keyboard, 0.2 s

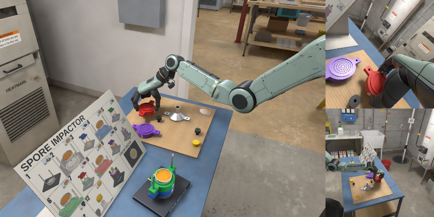R -58 656 957, -1 100 1, -100 -1 5, 72, tips 19 10 149, 31 101 150, 9 101 150, -14 50 70. Base. Camera 1520, 2 57 82, 100 -3 0

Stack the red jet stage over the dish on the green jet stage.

> d12 r15 s32 e1 x15 ring 0 0 -1
